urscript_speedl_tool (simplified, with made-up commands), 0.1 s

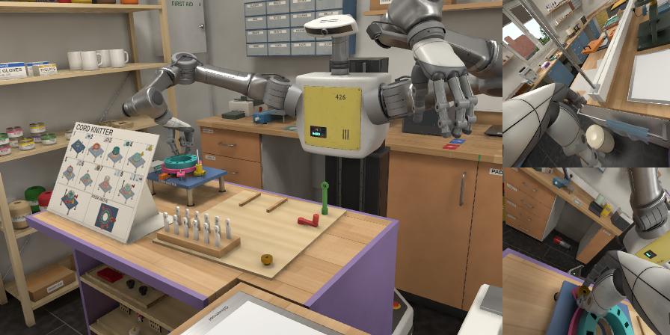R -268 396 1484, 0 100 0, 78 0 62, 8, tips 16 34 134, 17 68 135, 7 48 75, -11 44 67. L 315 166 758, 0 100 0, -14 0 99, 104, tips 9 10 133, 25 -112 135, 6 -113 135, -11 -113 131. Base. Camera 1362, -1 30 96, 100 5 0

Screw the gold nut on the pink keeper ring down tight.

right: speedl(in_tool([0.000, 0.000, 0.000, 0.00, 0.00, 0.00]), a=5)
right: rq_move(255)
right: set_thumb([0.000, 0.000, 0.000])
right: set_index([0.000, 0.000, 0.000])
right: set_middle([0.000, 0.001, -0.017])
right: set_ring([0.000, 0.005, -0.018])
left: speedl(in_tool([0.000, 0.000, 0.000, 0.00, 0.00, 0.00]), a=5)
left: rq_move(0)
left: set_thumb([0.000, 0.000, 0.000])
left: set_index([0.000, 0.000, 0.000])
left: set_middle([0.000, 0.000, 0.000])
left: set_ring([0.000, 0.000, 0.000])
set_base([0.000, 0.000, 0.00])
